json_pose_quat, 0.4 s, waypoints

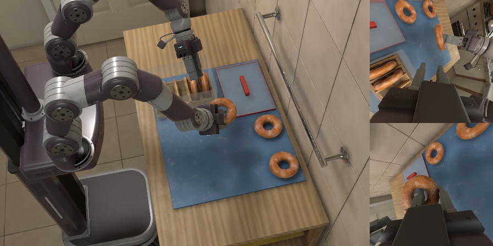R 540 -113 164, 53 40 -75, -12 -83 -54, 38. L 485 43 230, 12 -69 -72, -53 -65 54, 31. Base. Camera 365 -935 1392, 3 56 -83, 98 -17 -8
{"right": {"position": [0.540, -0.113, 0.164], "rotation": [0.254, -0.924, 0.136, -0.250], "gripper": 0.038}, "left": {"position": [0.485, 0.043, 0.230], "rotation": [0.342, 0.896, -0.237, 0.158], "gripper": 0.031}, "base": [0.000, 0.000, 0.000]}

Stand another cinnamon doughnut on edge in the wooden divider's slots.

{"right": {"position": [0.506, -0.085, 0.182], "rotation": [0.334, -0.890, 0.186, -0.250], "gripper": 0.036}, "left": {"position": [0.488, 0.006, 0.247], "rotation": [0.392, 0.905, -0.063, 0.153]}, "base": [0.001, 0.000, -0.001]}
